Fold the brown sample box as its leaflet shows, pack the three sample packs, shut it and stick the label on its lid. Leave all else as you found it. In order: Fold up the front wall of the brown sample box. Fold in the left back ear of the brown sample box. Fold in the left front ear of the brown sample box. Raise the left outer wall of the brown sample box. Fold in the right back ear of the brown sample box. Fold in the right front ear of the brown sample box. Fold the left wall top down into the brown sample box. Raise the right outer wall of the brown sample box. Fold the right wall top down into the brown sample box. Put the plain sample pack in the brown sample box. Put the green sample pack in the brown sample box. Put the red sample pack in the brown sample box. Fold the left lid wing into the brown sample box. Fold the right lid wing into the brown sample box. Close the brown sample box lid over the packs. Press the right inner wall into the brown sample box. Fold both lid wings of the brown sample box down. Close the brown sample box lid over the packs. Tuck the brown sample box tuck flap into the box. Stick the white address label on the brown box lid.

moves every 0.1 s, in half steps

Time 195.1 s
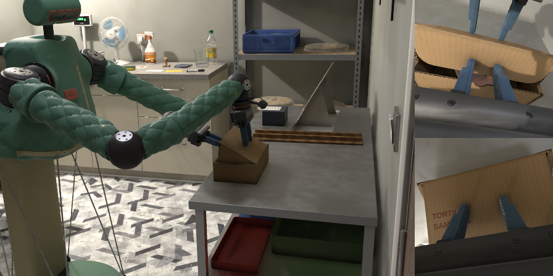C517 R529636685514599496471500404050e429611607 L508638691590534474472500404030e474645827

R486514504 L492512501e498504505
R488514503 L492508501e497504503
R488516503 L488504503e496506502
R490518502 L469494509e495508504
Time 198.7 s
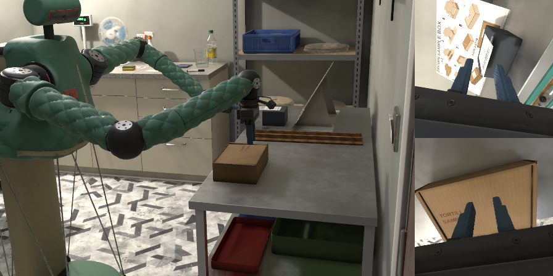C517 R532633679503600499472500404030e430603605 L543640858595512472488599502035e397572932

hold
L497496499
L497494497
hold
R497496499
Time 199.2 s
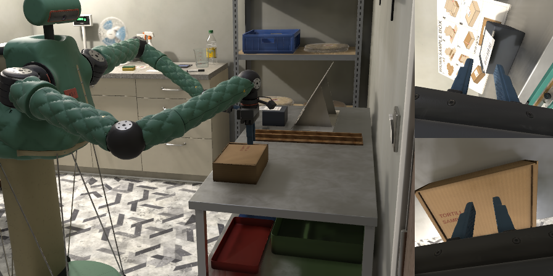C517 R532633679503600499472500404030e430603605 L543640859595512472488599503035e396571932

R497496497
R498494494 L498494496
L498492496
hold
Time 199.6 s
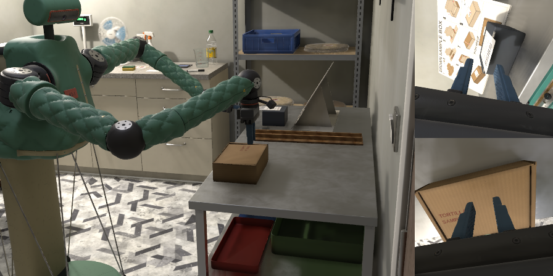C517 R532632679503600499472500404030e430603605 L544639859595512472488599503035e396571932

hold
hold
L527512493
L555528487500502500500
L558526484
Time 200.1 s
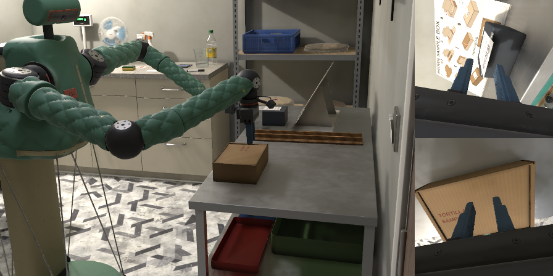C517 R532632678503600499472500404030e430603605 L549642857595512471488599503035e401576931

L543510488
L530498489
L523494488
R495496498 L515494494
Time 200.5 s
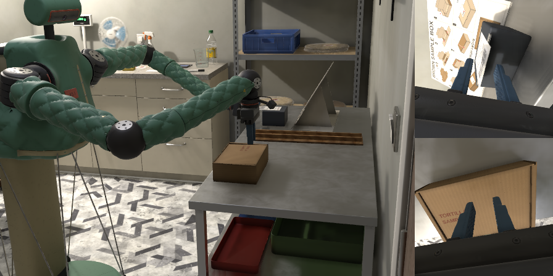C517 R532632679503600499472500404030e430603605 L558644855595512471488599503035e407580929

L506496498500500500500
hold
hold
L497496499500500500465
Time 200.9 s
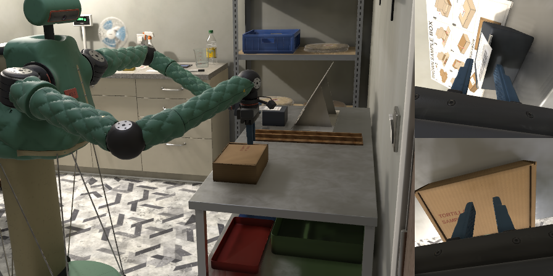C517 R532633679503600499472500404030e430603605 L559644855595512471488599503035e408581929

hold
hold
hold
hold
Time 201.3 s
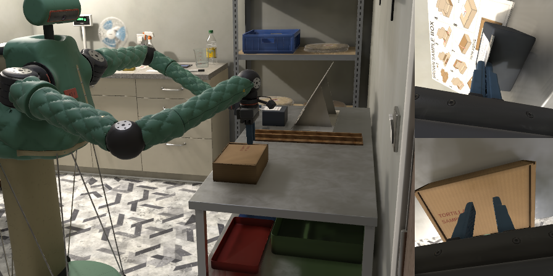C517 R532632679503600499472500404030e430603605 L559644855595512471489599503000e408581929

hold
hold
hold
L481492502
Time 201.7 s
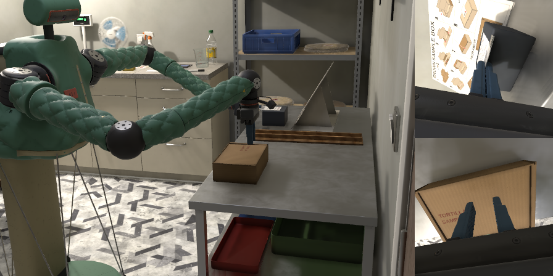C517 R532633679503600499472500404030e430603605 L559644855595511471489599503000e408581929

L466482508
L456470510
L455460511
L466458506
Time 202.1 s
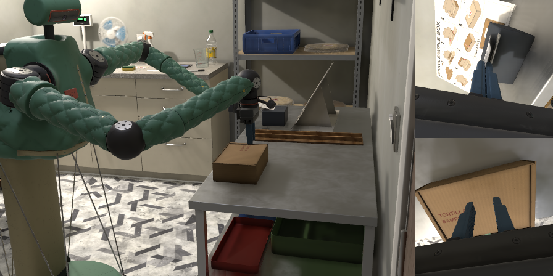C517 R532632679503600499472500404030e430603605 L552639857595512471488599503000e402575931

L473460498
L477462462501500502500
L474462418
L470462393
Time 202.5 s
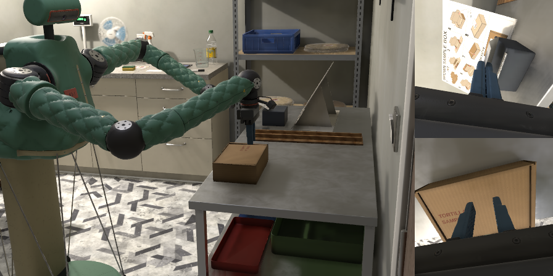C517 R532633679503600499472500404030e430603605 L546631846595513471487599504000e399573931

L467462392501502502500
L465464393
L465470393
L467476392501500502500
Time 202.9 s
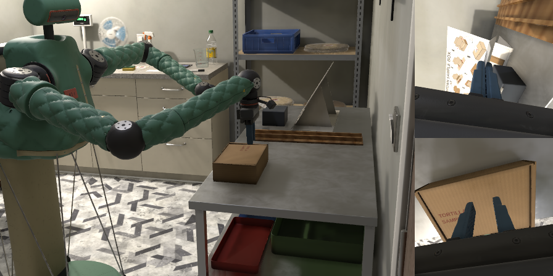C517 R532632679503600499472500404030e430603605 L540625827595514471486599504000e405577930

L470480393
L470484393e566550472
L466486389500500500500e572554465
L466488390e578552458
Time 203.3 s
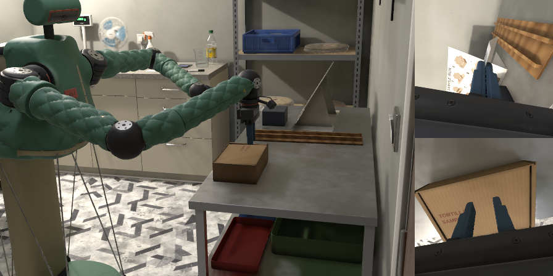C517 R532633679503600499472500404030e430603605 L533622801594515471485599504000e416586925

L466494389501500502500
L469490391
L466492390
L466492390501500502500
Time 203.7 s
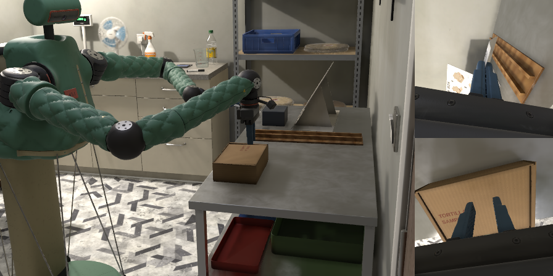C517 R532633679503600499472500404030e430603605 L527621778594517471484599505000e432597915

L466492390e589556423
L466492390e588552417
L465492387500500500500e588556406
L467492392e582552402
